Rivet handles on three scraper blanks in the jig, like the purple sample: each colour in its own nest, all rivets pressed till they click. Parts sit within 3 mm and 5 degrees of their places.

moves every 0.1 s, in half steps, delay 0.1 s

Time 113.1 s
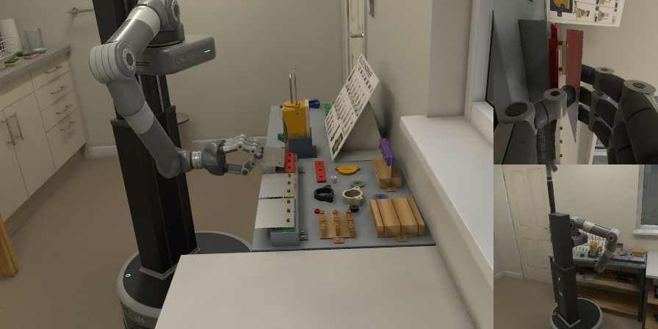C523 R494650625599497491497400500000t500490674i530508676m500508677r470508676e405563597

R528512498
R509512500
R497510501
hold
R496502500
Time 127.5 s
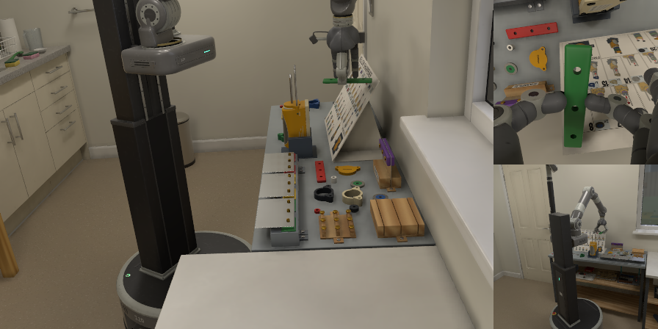C523 R567605646499600505528496596021t500477657i530595677m500521659r470595676e492476667

R469520403498524499500
R465524403498526499500
R463526407500528500500
R459528409500528500500
R455530409498530499500
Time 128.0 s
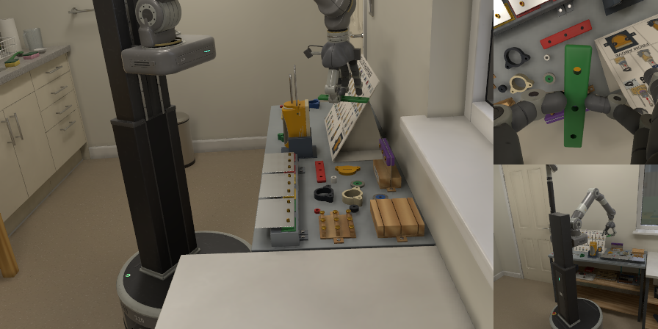C523 R558611619501600504551496586021t500477657i530595677m500521659r470595676e491480655

R450532414498532499500
R449534418498532499500
R446534419498532499500e497522465
R442538421499534502500
R441538425497536501500m500468480
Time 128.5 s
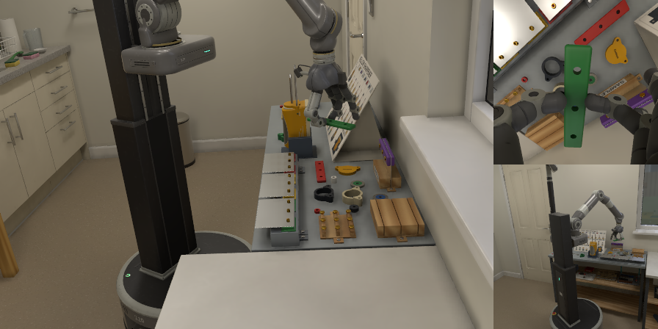C523 R545620595502600503575497566021t500477657i530595677m500521659r470595676e489486643

R437540428498536499500
R435540429498534499500
R435542427498534499500
R437542428500536500500
R436542429500536500500
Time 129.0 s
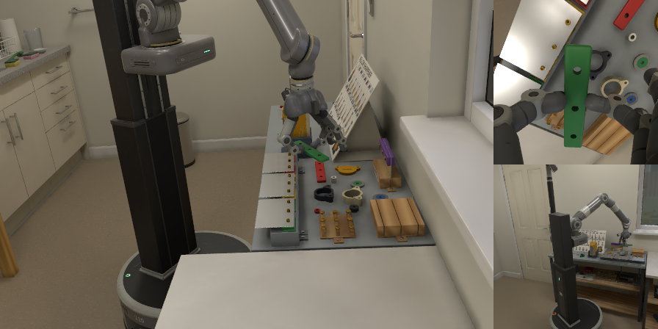C523 R529630576502600502591497541021t500477657i530595677m500521660r470595676e486494632

R438542430498534499500
R438542430498534499500
R439544433498534499500e487546463
R445542440498532499500
R458534453497524501500
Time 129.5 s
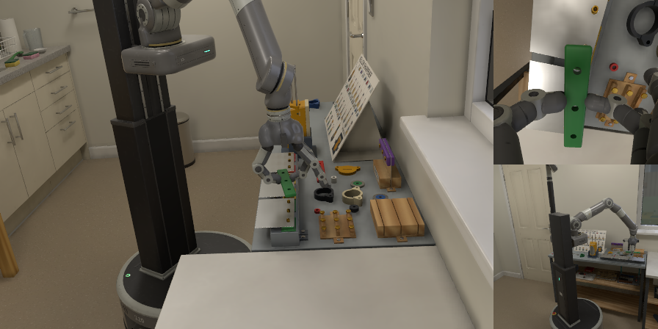C523 R512642556503600501600497507021t500477657i530595677m500521660r470595676e481506619

R473526469497514501500
R487514485498506499500
hold
hold
hold
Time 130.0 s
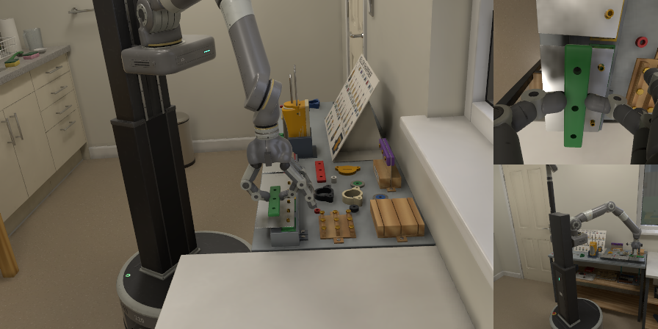C523 R504650547503600500600497491021t500477657i530595677m500521660r470595676e479512615

R512502497
R525506494
R532512493
R532514493498502499500
R524514496
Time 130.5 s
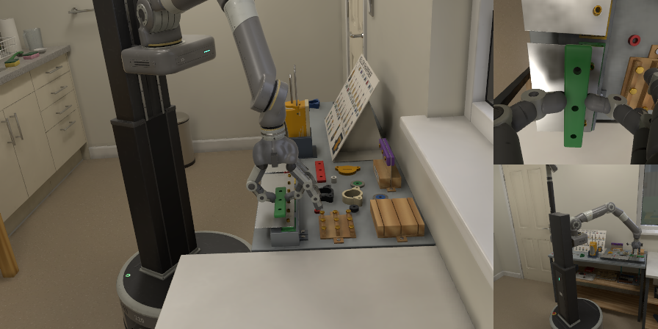C523 R507651546503600499600497491021t500477657i530595677m500521660r470595676e481516615

R512516497
R504512497
R500508500
R501504498
R504502497
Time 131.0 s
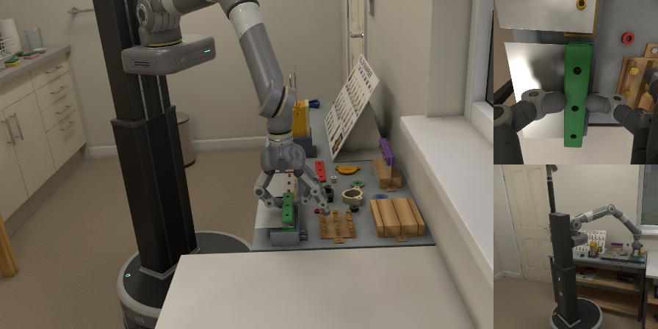C523 R512655545503600499599497490021t500477657i530595677m500521660r470595676e482520615

R504502495
R504502495
R501504498
R498502504
Rt500521486m500468481
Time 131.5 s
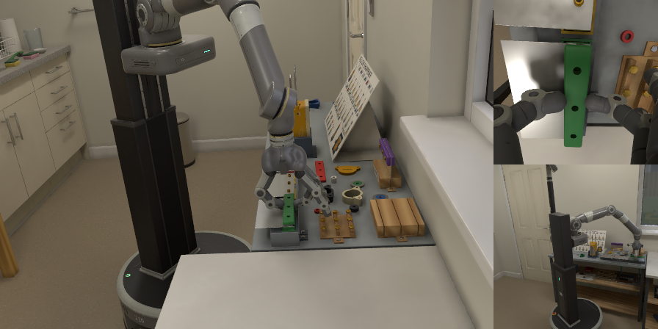C523 R512655544503600499599497490021t500477657i530595677m500521660r470595676e482521614

hold
hold
R500502500
R500504500t500516490m500475487
Rt500506497m500490496
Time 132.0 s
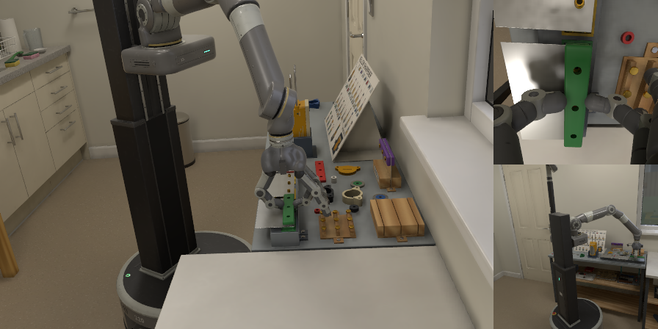C523 R512656544503600499599497490021t500477657i530595677m500521660r470595676e482521614

Rt500499500m500500501
Rt500498500m500502500
Rt500497500m500502499
Rt500496500m500503499
Rt500495500i500515492m500504499r500515492
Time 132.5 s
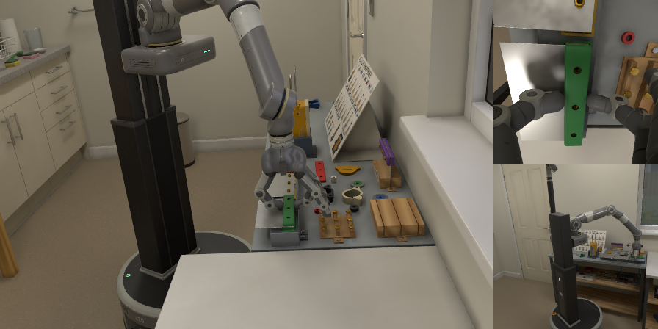C523 R512656544503600499599497490025t500475657i530595677m500523661r470595676e482522614

Rt500497501i500519489m500503500r500520489
Ri500519489m500501500r500522486
Ri500516489r500515489
R500498500i500511491r500510492
R500486500i500507494r500506495
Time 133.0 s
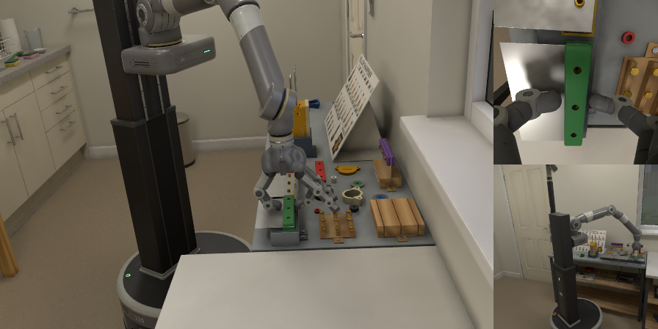C523 R512656544503600499599497490033t500471658i530617664m500527660r470618662e482521614

R499474502t500505500i500504496m500496500
R501464512t500512500m500488500r500502498
R502458528t500512500m500488500
R507448550t500510500i500501499m500495500
R511438570t500502500m500498500
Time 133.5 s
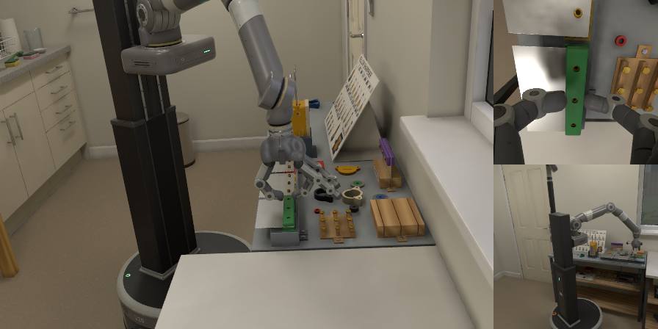C523 R512650546504600498599496490020t500477658i530624657m500520660r470624657e482514617

R511434579t500501497i500498502m500491496r500497502
R511436583t500500499i500501500m500497500r500500501
R510438585t500503498i500499501m500494497r500499501e507426563
R510440585t500511494i500494505m500485491r500496504e504432566
R511440587t500501500i500499500m500498500r500501500e497436565
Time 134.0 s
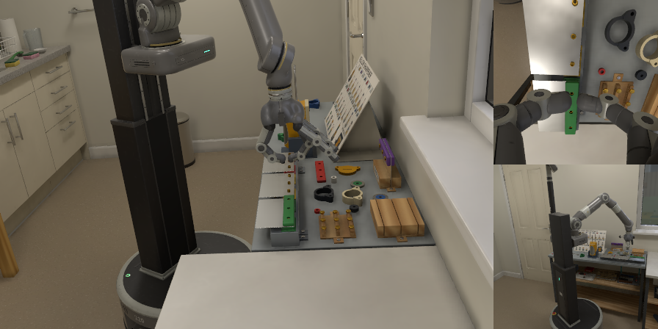C523 R515631569504600498599496490005t500483657i530624657m500511659r470624658e484491632

R511442587t500499502i500502498m500506504r500502498e494438568
R511444587e492442567
R512446590r500503497e488446567
R512448590e485450568
R511452592502500501500e480454568
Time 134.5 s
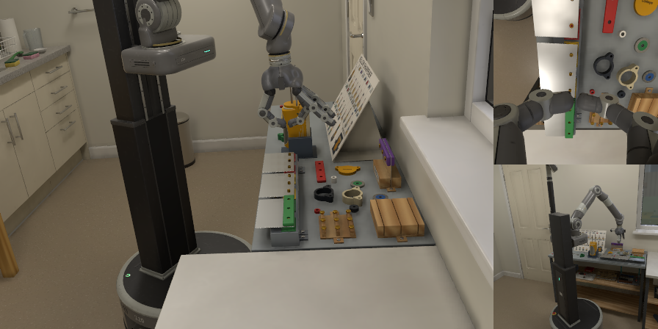C523 R518617590504600498599496490004t500485657i530624657m500512659r470621660e481473651

R512454595e477456567
R512456595e475460566
R512460595e471464564
R511462596e469466560
R510464598e466468557
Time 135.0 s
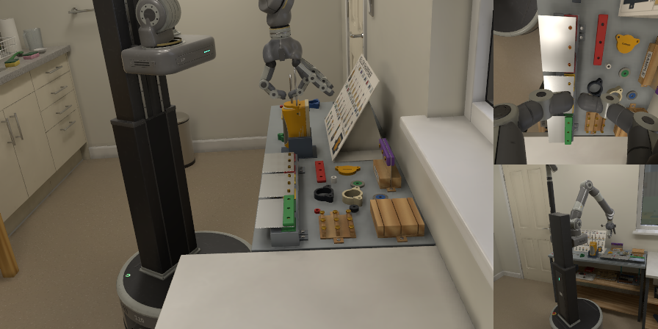C523 R521603619504600498599496490005t500485658i530624657m500512660r470623659e473461670

R510466598e464472552
R510470598503500499500e462476546
R510472598
R510476600
R510478603500498500500
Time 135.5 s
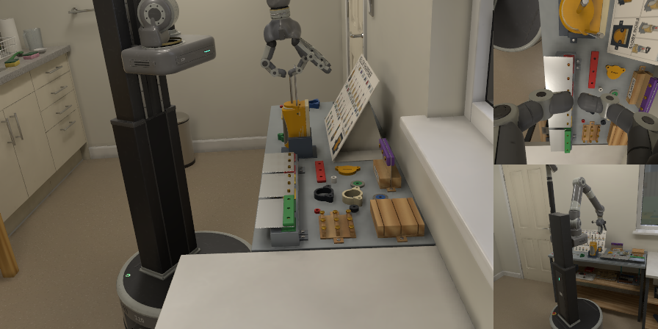C523 R524593647505600499599495490005t500485658i530624657m500512660r470623659e463453684

R510486603
R511492603
R508502604
R507508605503500499500
R506516603
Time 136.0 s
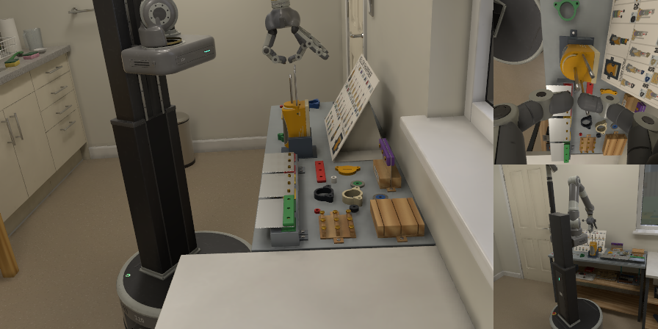C523 R526590676505600498599495491005t500485658i530624657m500512660r470623659e456450693

R505522600501500498500
R505530600
R503534599
R502540597501500498500
R503544595e528522553
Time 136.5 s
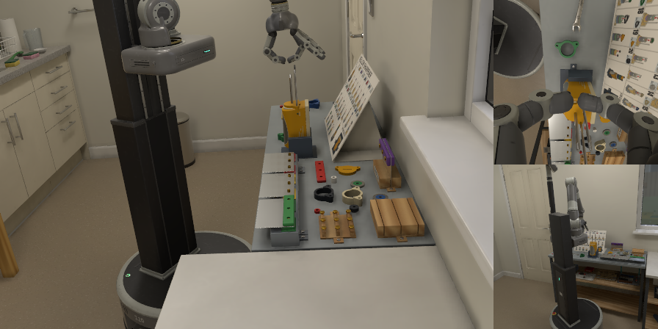C523 R528596701506600498599494490005t500485658i530624657m500512660r470623659e460453702

R502548592e530526557
R501552589e531530555
R500554587502500496500e530532557
R499558584e530536559
R499560584
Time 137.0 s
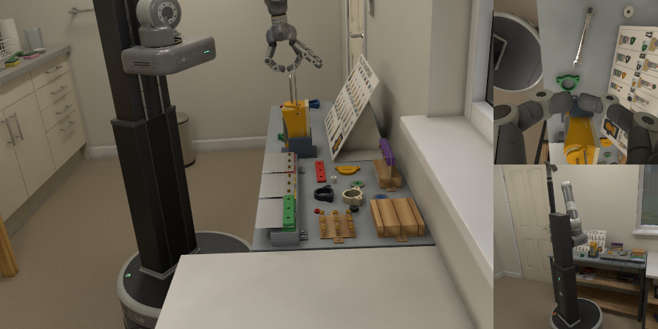C523 R528611730507600498599493490005t500485658i530624657m500512660r470623659e469461719

R499562584
R500562582502498496500
R499562581
R499564581
R500564582
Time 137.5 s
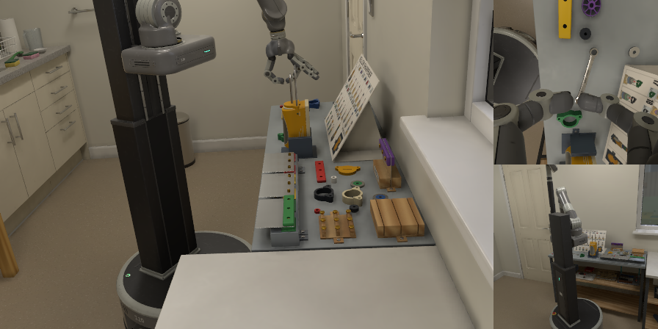C523 R528629753508600498599491491005t500485658i530624657m500512660r470623659e476474737

R499564580501500498500
R498564579
R499564575502500496500
R500562569
R500550551
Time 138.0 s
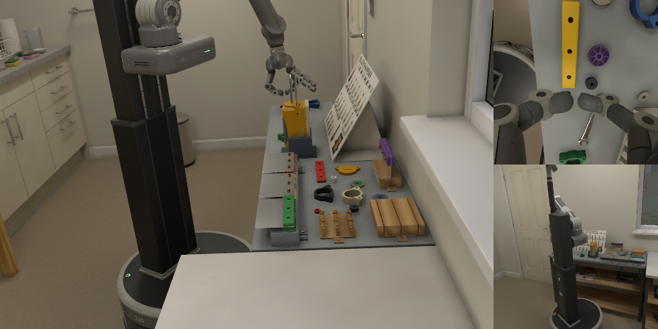C523 R528647775509600498599490491005t500485658i530624657m500512660r470623659e477493754

R499536530
R501518512
R499504502
hold
hold
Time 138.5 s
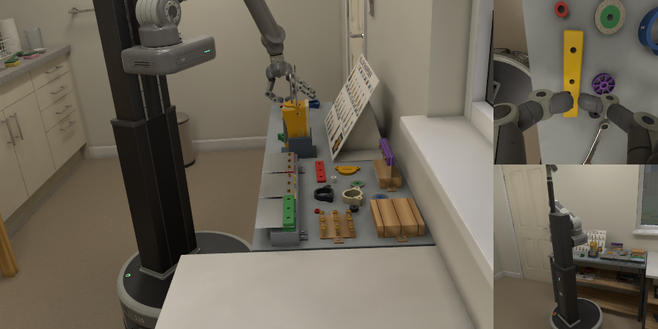C523 R528656783510599498599490491005t500485658i530624657m500512660r470623659e477501760

hold
hold
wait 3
R499518497t500505500m500495500r500502498
R497536496
R497542496t500505500m500495500
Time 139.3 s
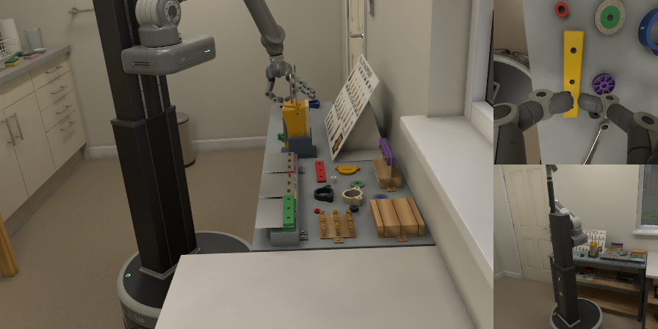C523 R528657783510599499599490491003t500486658i530624657m500512660r470623659e478502760

R499536497t500500499i500500501m500499500r500502498
R499528497t500500499i500498502m500499499r500501499
R501520498i500497503
R501516498t500501500
R498512499i500498502r500502498
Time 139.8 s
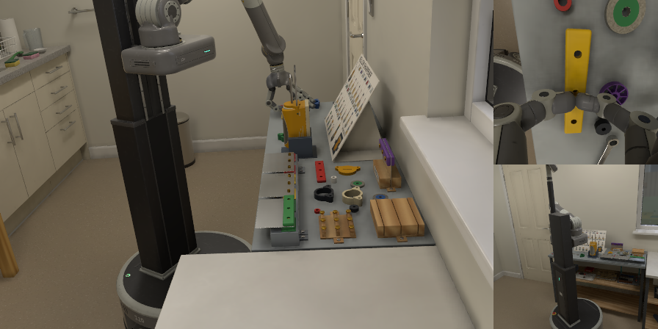C523 R527666782510599499599490491000t500488658i530623659m500509660r470620661e481509762

Rr500502498
R496508500i500499500
R487506500i500501499m500498500
R476506499i500500499
R470506499i500499500
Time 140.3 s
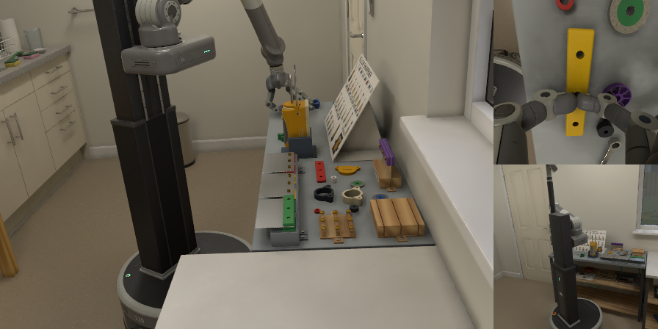C523 R526667782510599499599490491000t500490656i530621660m500510660r470619662e481510762

R468506498i500499501
R470506499
R471506500
R479506499
R489504499
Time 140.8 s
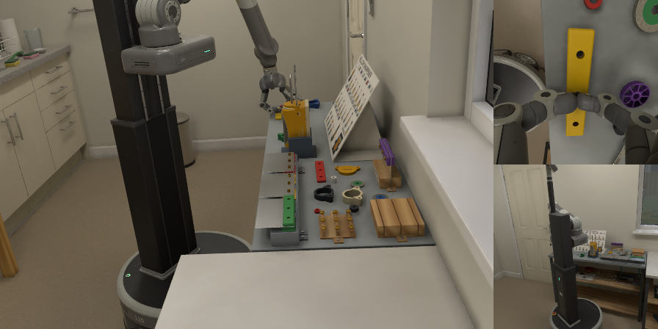C523 R519667782510599499599489491000t500490656i530621660m500510660r470619662e477508763

R495494497
R496482498r500505496
R500468500499500502500t500496501i500501499m500503500
R500460500500500504500t500489501i500503497m500511500r500505496
R503464499500500509500t500484502i500504496m500515500r500504496
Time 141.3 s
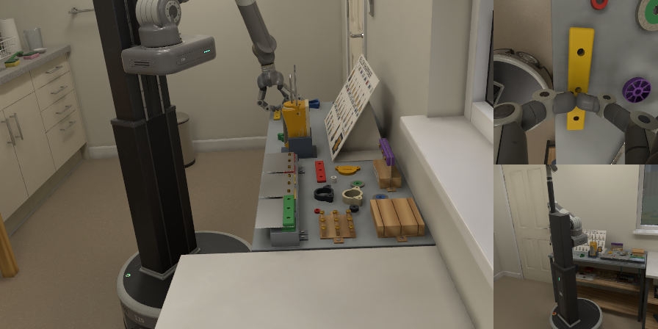C523 R518663782510600499599490491000t500488658i530620661m500510661r470621661e476504763

R503472499501500512500t500487501m500513500
R502484501t500492500
Rt500496499
hold
hold
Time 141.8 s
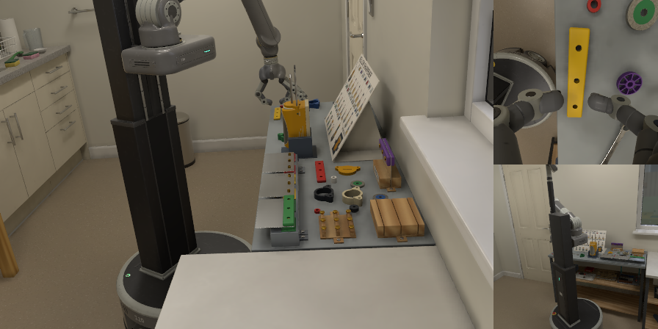C523 R518657782504600500599496491029t500473658i530624657m500525661r470624657e478500758

R503520499
R504540500
R503548499
R502546501
R498534499
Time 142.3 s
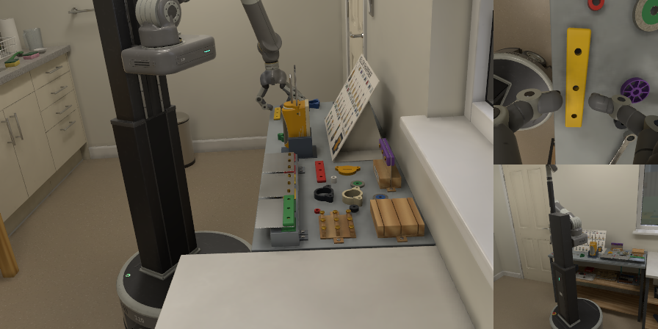C523 R519664782504600499600496491031t500472658i530624657m500526661r470625657e481506760

R500522500
R500510500
R501504498
hold
R501504498500500500500
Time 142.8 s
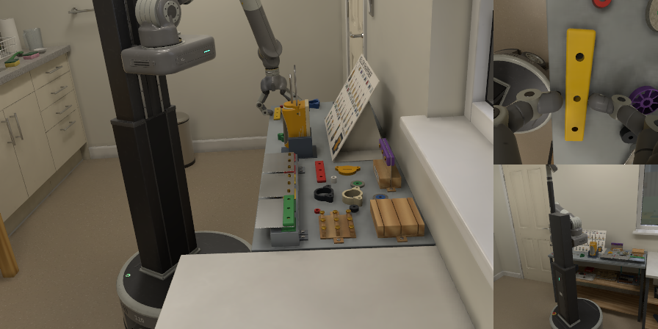C523 R519669782503600499600497491030t500472657i530624657m500526660r470625657e482510761

hold
Rt500505501m500495500
Rt500506501
Rm500495500
Rt500502499i500499501m500494497r500499501
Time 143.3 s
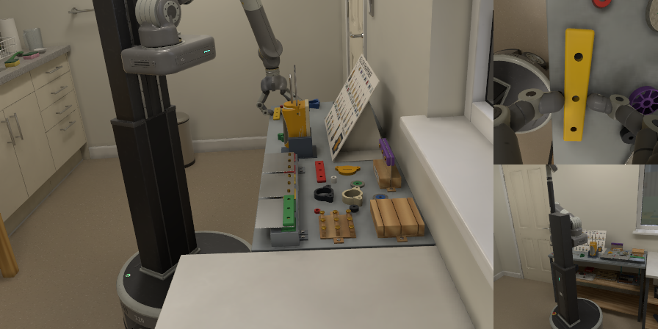C523 R519669782503600500600497491025t500475657i530624657m500523660r470625657e483510760

Rt500510495i500497503m500480489r500495505
Rt500518490i500494505m500469480r500493506
Rt500520489i500492506m500468479r500493506
R501496498t500521488i500492506m500468479r500492506
R501486498i500492506r500492506
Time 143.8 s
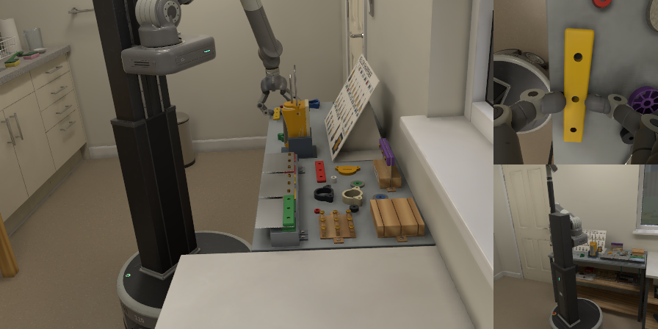C523 R519669782503600500600497491022t500476657i530620660m500521659r470619662e483510760

R498470495i500492505m500467479r500492506
R495452487i500492505r500492505
R492434472i500492505r500492505
R487420458i500493504
R482412449i500493504r500494503
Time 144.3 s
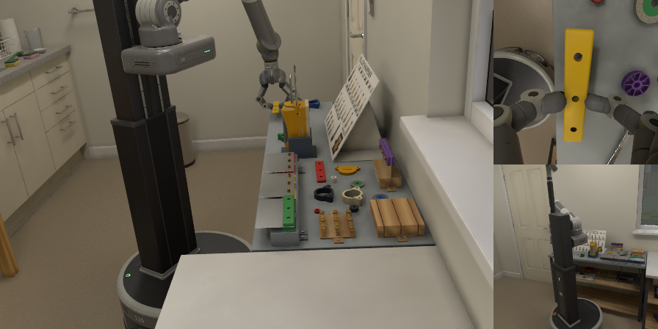C523 R518659779504600500599496491021t500477657i530607670m500521659r470606671e480500757

R481412447i500493504
R480414444i500494503r500496502
R481416442i500494503r500496502
R483418439
R486420433
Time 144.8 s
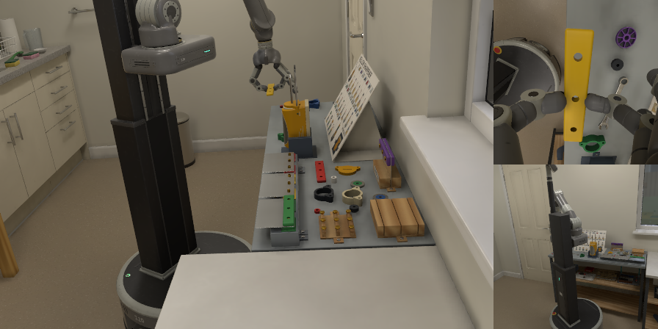C523 R513635764504600500599496491021t500477657i530597675m500521660r470599675e473477743

R488424428r500497501
R492428425
R496432420498500504500
R498436417
R501440414
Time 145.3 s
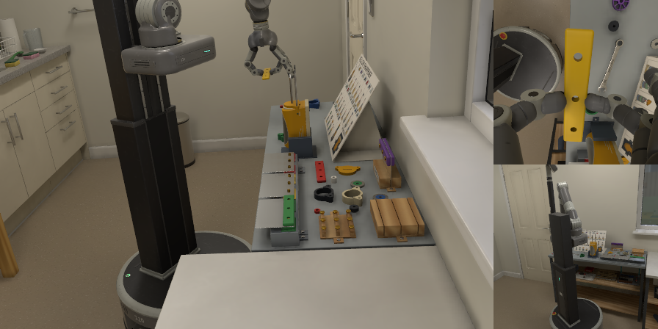C523 R510616747504600500600496491021t500477657i530595676m500521660r470595676e463460724

R505444411
R508446410
R508450409
R509452407
R512454406
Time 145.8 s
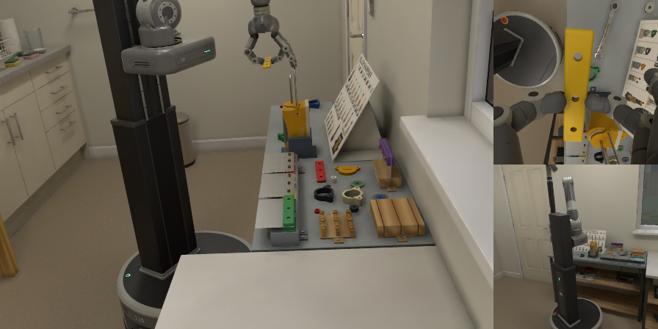C523 R511599720503600500600497491021t500477657i530595676m500521660r470595676e452450706

R515456405
R515460405
R516464403
R516466403
R515472400
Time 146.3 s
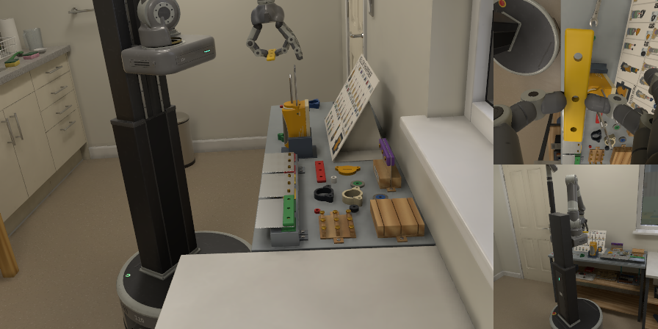C523 R515587693503600500600497491021t500477657i530595676m500521660r470595676e444447694

R511478399498500499500
R509488398
R507496397
R506506396e540510495
R503514397
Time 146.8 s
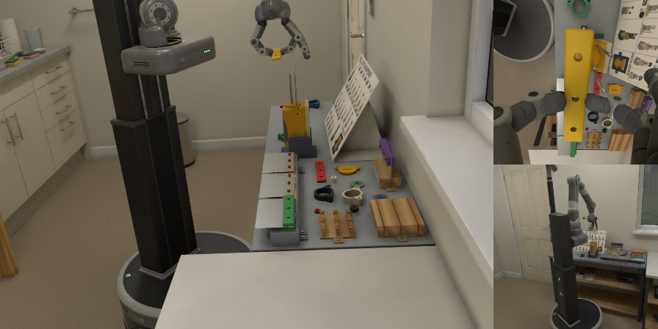C523 R518582665503600500600497491021t500477657i530595676m500521660r470595676e446447689

R501524401
R497534401
R494544406
R492552412
R491560418
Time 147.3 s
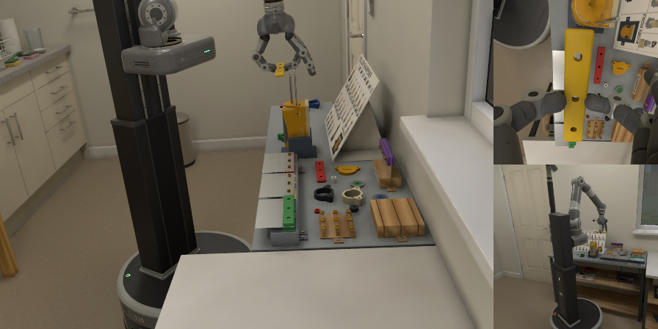C523 R518590638503600500600497491021t500477657i530595676m500521660r470595676e462453684

R489566421
R487570425
R485574430
R483578434
R484578437e540554435
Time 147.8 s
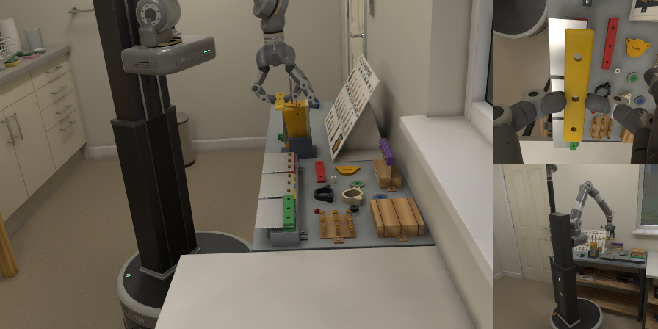C523 R515609616502600500600498491021t500477657i530595676m500521660r470595676e478464668

R486578438
R486578438
R485580435
R485580435
R487576440
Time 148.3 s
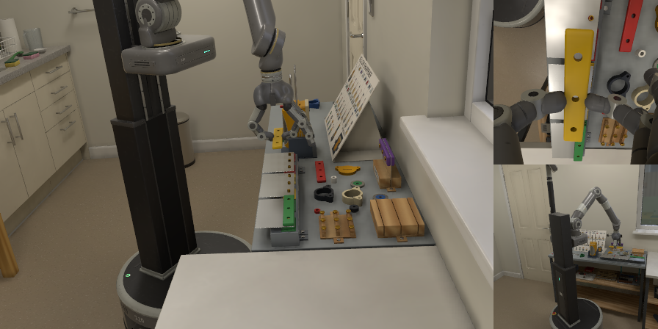C523 R510631598502600500600498491021t500477657i530595676m500521660r470595676e487480648

R489570448
R490556460498500499500
R494540475
R499518488
R501504498
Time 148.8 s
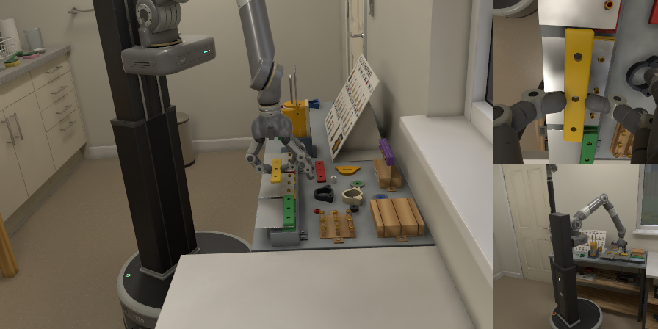C523 R507648585502600500600498491021t500477657i530595676m500521660r470595676e489495633

hold
hold
R512504497
R526508492501500503500
R533512491501502503500
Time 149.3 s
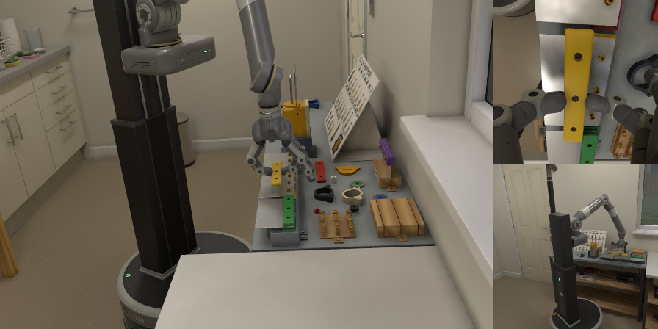C523 R508650584503600499600497491021t500477657i530595676m500521660r470595676e489496633

R534514490
R521516493
R511516496500500500500
R504514500
R503508499
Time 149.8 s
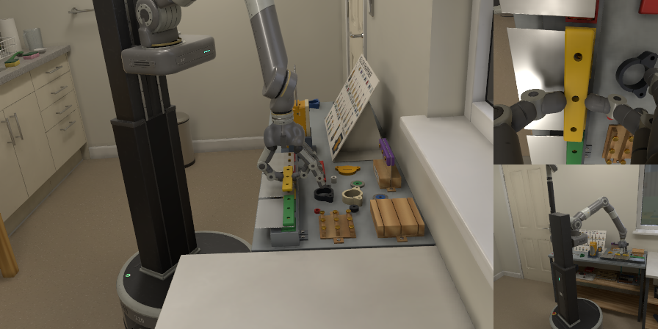C523 R515654582501600500599499490021t500477657i530595676m500521660r470595676e494503634

R504502497
R504502495
R503502495
R503504495
R500502500
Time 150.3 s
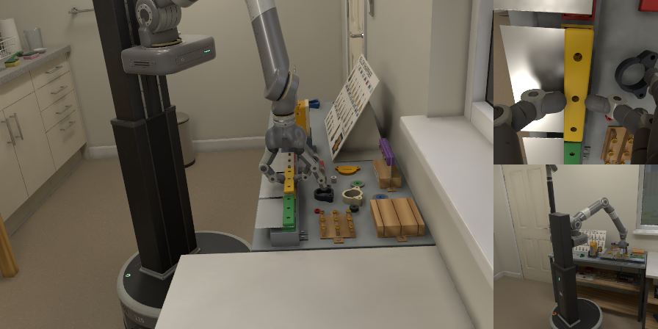C523 R516655581501600500599499490021t500477657i530595676m500521660r470595676e494505633

R499502502t500521487m500468480
hold
R499500502
hold
hold
R500502500
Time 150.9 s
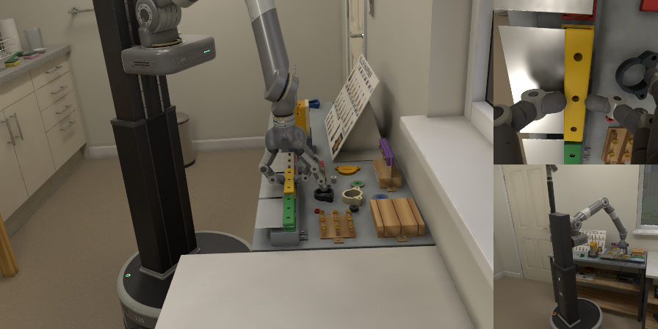C523 R516656581502600500599498490021t500477657i530595676m500521660r470595676e494505633

R500504500t500516491m500474486
Rt500506497m500490496
Rt500499500m500500501
Rt500498500m500502500
R500502500t500497500m500503499
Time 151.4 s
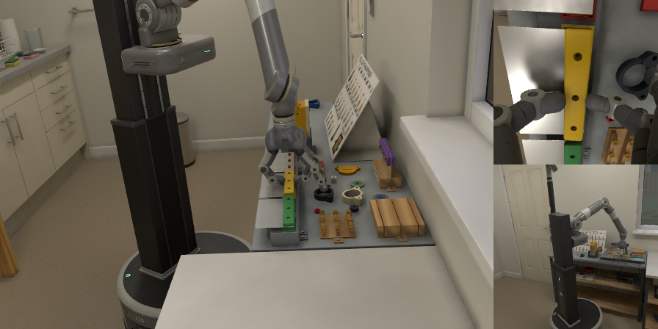C523 R516656581501600500599499490024t500476657i530595676m500522661r470595676e494505633

Rt500496500m500503499
Rt500496500m500503499
Ri500506497r500505497
Ri500517491m500501500r500516491
Rt500500501i500520489r500517491
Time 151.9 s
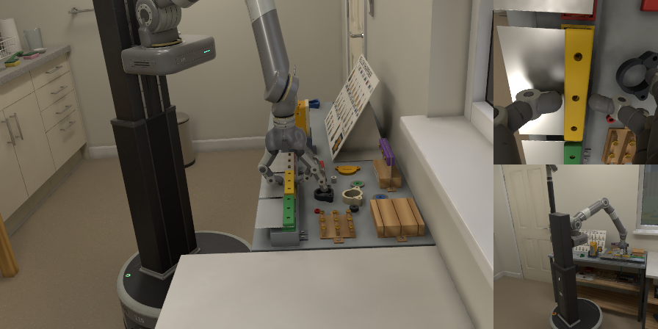C523 R516656581501600500599499490031t500472657i530596676m500526660r470596676e494505633

R500498500t500500501i500519488r500516490
R500486500i500514490r500514490e506492512
R499472502i500509493r500511491e503482517
R505464507500504500500i500505496r500508494e500474518
R508460511500508500500t500504500i500503497m500496500r500504496
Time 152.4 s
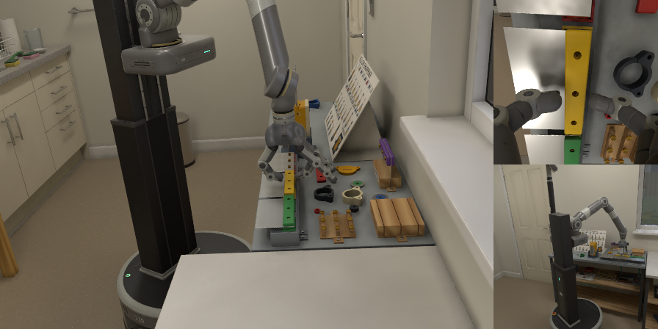C523 R516652582502600500599498489032t500471658i530623659m500526660r470621660e494503635

R519456525498516499500t500512500m500488500r500502498
R529454541499526497500m500488500
R537462551499530497500t500510500m500495500
R538476558499532497500t500499500m500499500
R539488566499532497500t500501498i500501499m500491496r500498502
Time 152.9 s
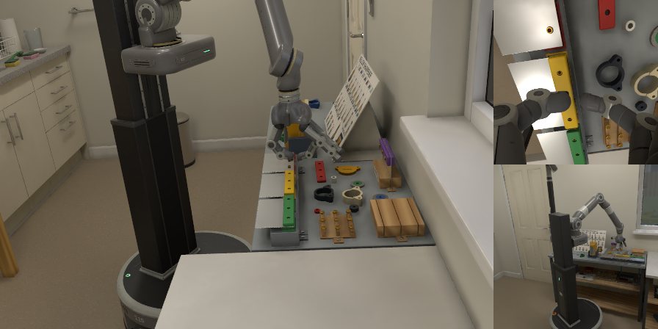C523 R523641592504600498595496468010t500483658i530622660m500516660r470624657e496493645

R541496571499532497500t500500499i500503497m500497500r500501500
R541506575497530496500t500504498i500502498m500494497r500499501
R541514575497530496500t500512494i500499500m500485491r500494505e532508571
R540524570499532497500t500501500i500504497m500499500r500500499e534518567
R540532564499532497500t500505498i500502498m500494498r500497503
